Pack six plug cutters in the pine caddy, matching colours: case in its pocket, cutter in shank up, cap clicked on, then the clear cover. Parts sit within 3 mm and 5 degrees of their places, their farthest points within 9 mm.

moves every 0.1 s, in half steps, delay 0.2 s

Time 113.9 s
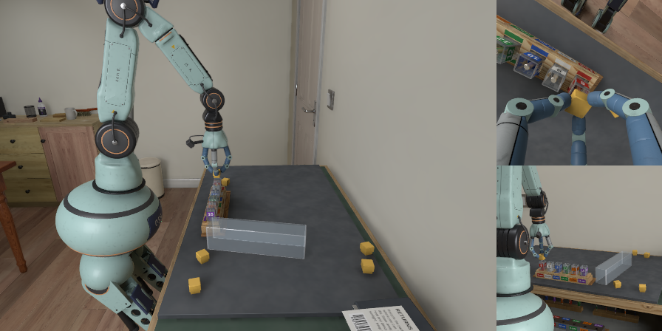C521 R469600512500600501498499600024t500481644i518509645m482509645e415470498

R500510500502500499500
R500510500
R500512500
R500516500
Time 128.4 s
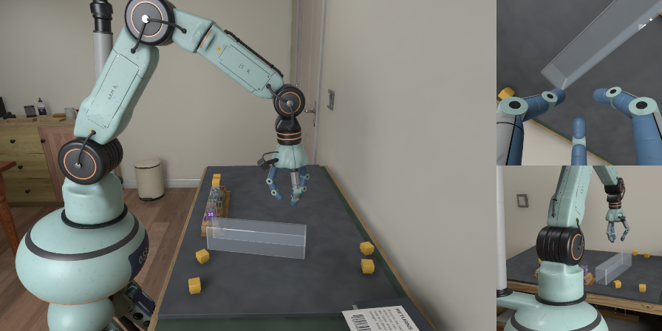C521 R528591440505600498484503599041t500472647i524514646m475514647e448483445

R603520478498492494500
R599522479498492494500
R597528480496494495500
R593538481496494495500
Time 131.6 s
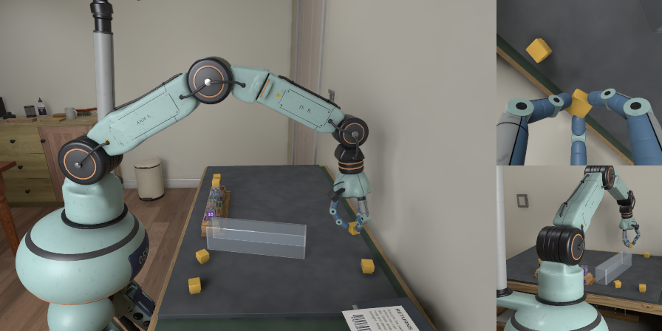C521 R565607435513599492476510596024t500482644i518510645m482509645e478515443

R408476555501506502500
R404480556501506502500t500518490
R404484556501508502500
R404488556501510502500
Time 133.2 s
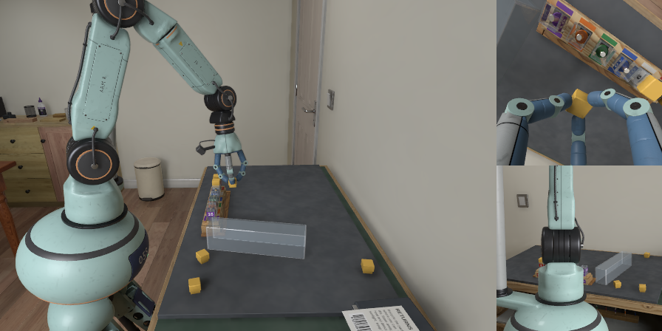C521 R482596484511599490497511599023t500482644i518509645m482509645e425473455

R461524526
R483518513
hold
hold
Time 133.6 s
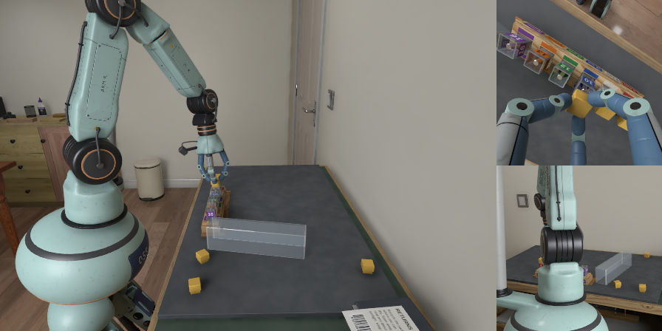C521 R469599492510599489499511599023t500482644i518509645m482509645e422472456

hold
R502502499503502503500
R501504497507502506500
R501504497508500505500
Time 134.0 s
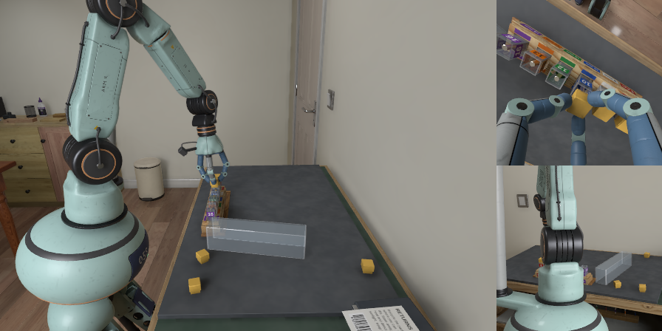C521 R469600492510599490499510599023t500482644i518509645m482509645e422472457

R503504497508500505500
R501506497
R500510500
R500512500
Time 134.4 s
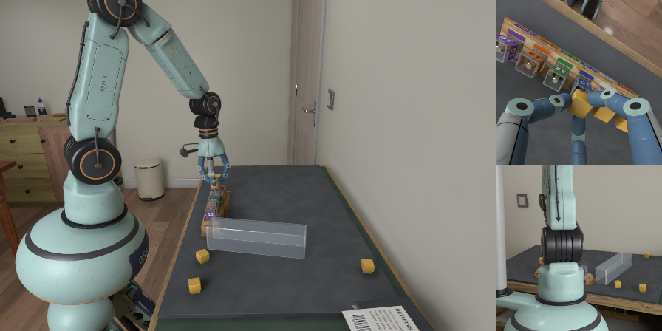C521 R469601491505600496500504600023t500482644i518509645m482509645e423472456

R500512500i472486482m527487483
R500512500
R500514500
R500518500
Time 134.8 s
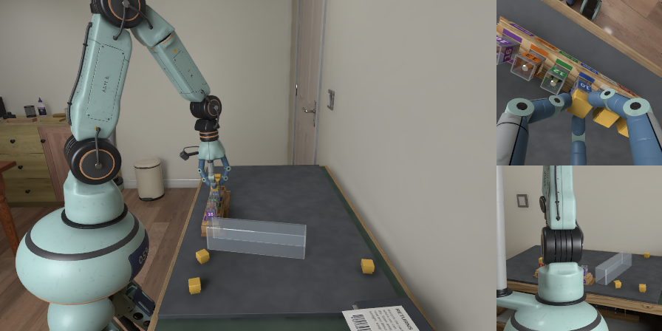C521 R469603491505600496500504600023t500482644i518510645m482509645e425473457

R500520500
R500526500i473486483m527486482
R500528500t500514492
R499524503i475491486m527489483
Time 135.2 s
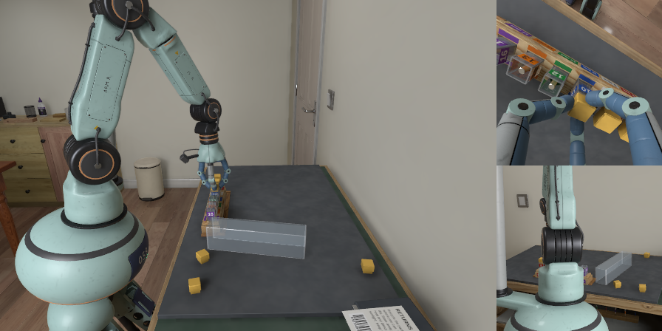C521 R469606491506600496500504600019t500486642i517506643m482506644e426474458

R500520504m527490484
R501504504i476493489
R501492502
R501492502i475493486
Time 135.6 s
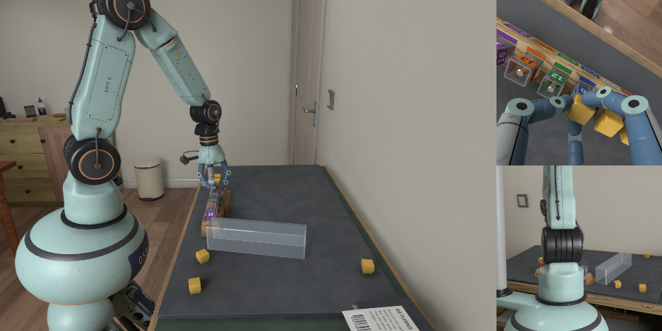C521 R469606491505600496500504600019t500485642i517503641m482504643e427474459

R500494500i474491485
hold
hold
R501494502t500513493i473491483m527489483
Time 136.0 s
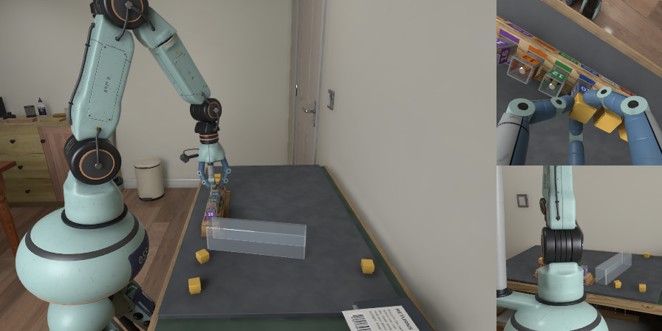C521 R469605491505600496500504600018t500486642i518504643m482505644e426474458

R500486500
R500484500
R500486500
R500490500
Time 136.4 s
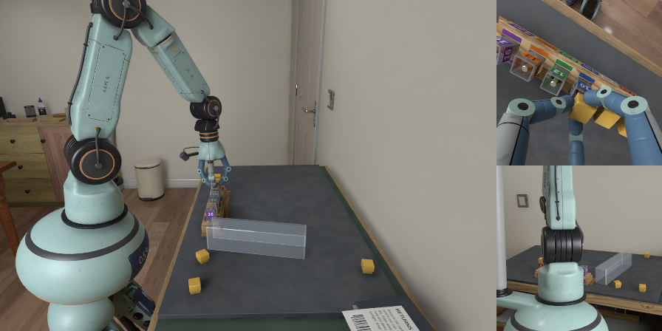C521 R469603491505600496500504600019t500486642i518504643m482505644e425473457

hold
hold
hold
R499504498505500502500
R500504496510500503500
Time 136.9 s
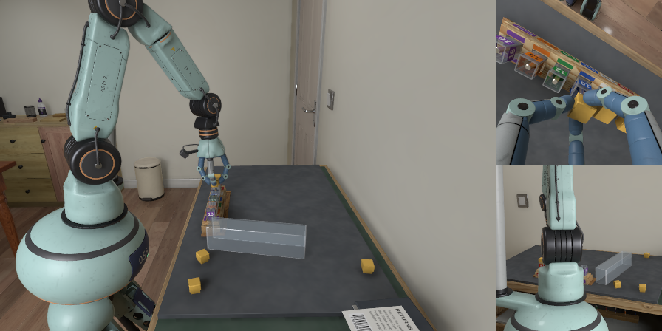C521 R469601491505600496500504600019t500486642i518504643m482505644e423472456

R500504496511500502500
R500506496510500503500
R501508497
R499510498503500501500
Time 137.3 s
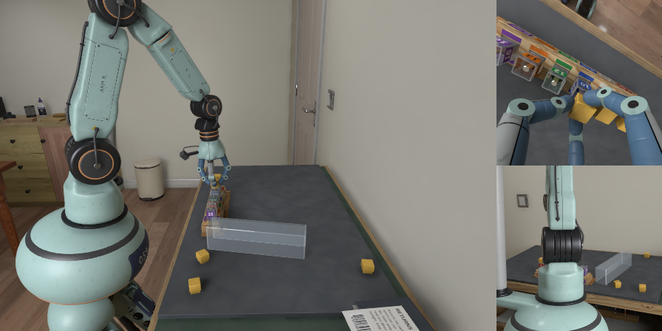C521 R469602491504600502500498600019t500486642i518504643m482505644e423472455

R500510500
R500510500
R500512500
R500514500t500513494i472490482m526489484
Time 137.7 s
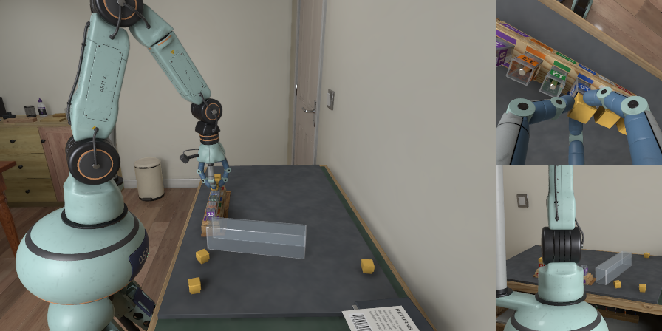C521 R469604491503600504500496600019t500486642i518504643m482505644e424473455

R500518500
R500520500
R500528500
R500532500t500514492i475492486m527490484
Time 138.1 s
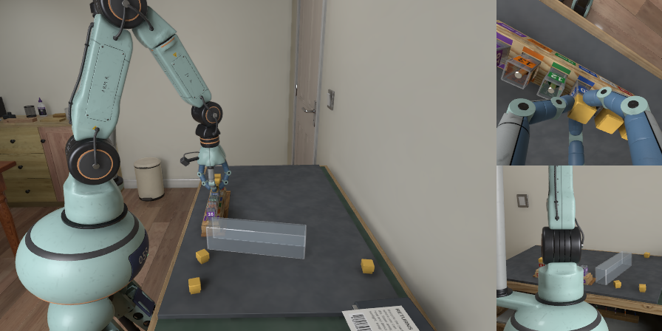C521 R469606491503600505500495600018t500486642i517504642m482505643e426473456

R500528500
R501518502
R500504504
R500492504
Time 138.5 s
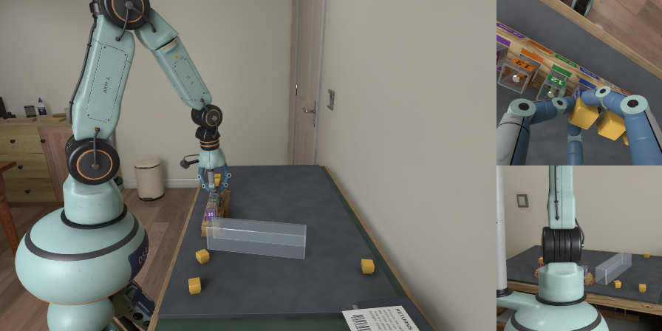C521 R469608490503600505499495600016t500488641i518502641m482503642e428474457

R501490502
R500494500
Rt500511494
hold
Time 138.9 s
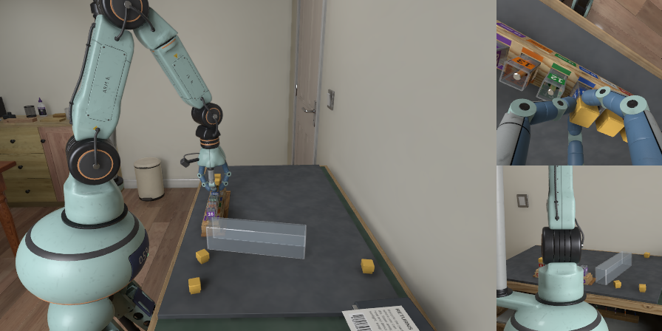C521 R469607491503600504500496600016t500488641i518502642m482504643e426474457

Rt500508496i477494488m524492487
R499504503t500503499i483498493m518495492
R500506504t500500501i487500496m514498495
R500504506t500498501i490502497m511499496
R501500508i494500499m507500498
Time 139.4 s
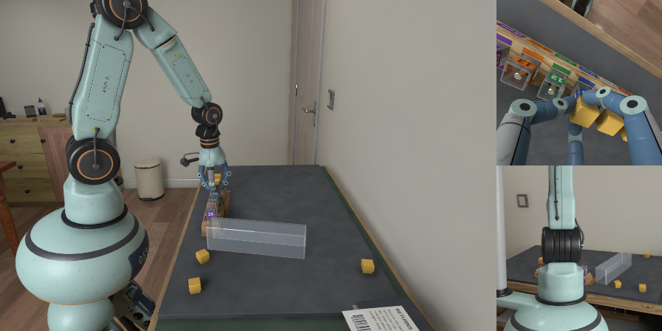C521 R469607491503600504500496600017t500488641i518503643m482504644e427474457

R501496508t500501499i497501499m503500499
R501492508t500501499i500501500m499501500
R500488506t500499499i502503500m498503500
R501480504t500502499i500501500m500501500
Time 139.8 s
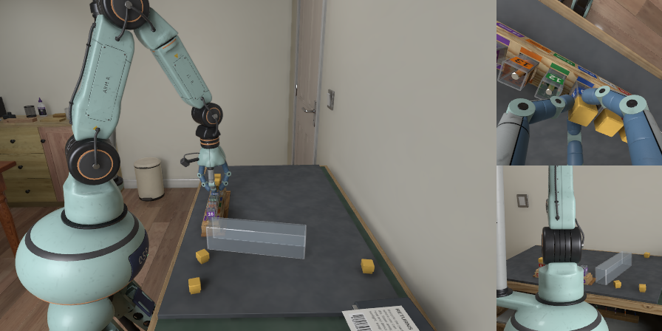C521 R469607491503600504500496600020t500485643i519502643m481503644e427474457

R503464501t500501499i501502500m499502500
R509450495t500499499i502502500m498502500
R531446475500502500500t500497500
R556452455t500493502i503505501m498504501
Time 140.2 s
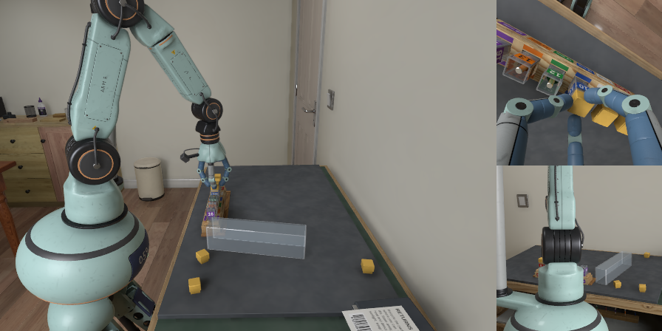C521 R469602492503600504500496600024t500483643i520504644m479505644e423472455

R574470442498502501500t500492503i502507502m498506502
R583490436498504501500t500493503i502507502m498506502
R586500433498504501500t500495502
R587502430i501503501m499502501
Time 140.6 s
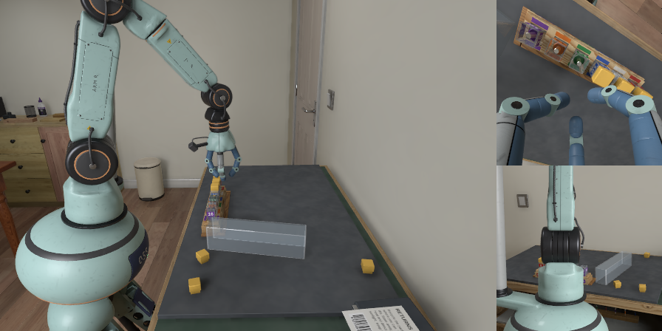C521 R480592483503600505501495600033t500477644i523509645m477509645e421471451

R585504431497502499500
R587504430496504500500
R587506432496504501500m500501500
R587506432498504501500
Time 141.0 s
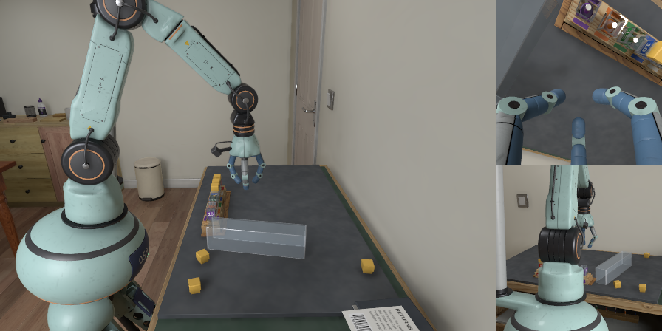C521 R498592469502600504503496600040t500472646i524514646m475513647e431475451

R585506431497506499500
R585508431497506499500
R586510433497504499500
R586510433497504499500
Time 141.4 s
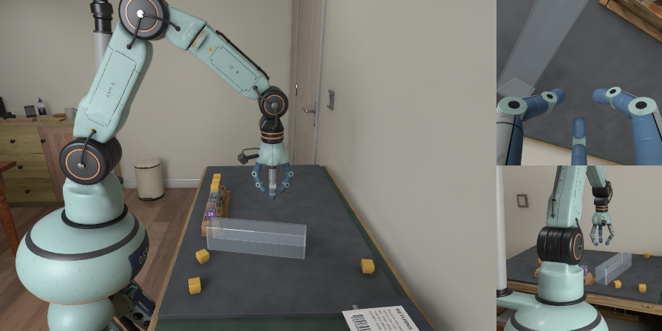C521 R517593454501600503507497600040t500472646i524514646m476514647e445481448

R586510433497504499500
R586514433498504501500
R584516434498504501500
R584520434497504499500
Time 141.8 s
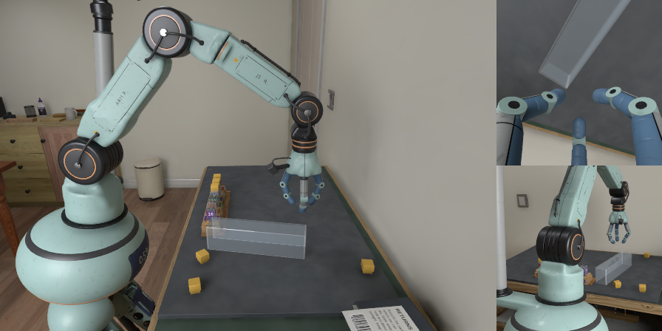C521 R535595439500600502510498600040t500472646i524514646m475514647e459491443

R582524434
R583530436499502498500
R580540439499504498500
R573548444
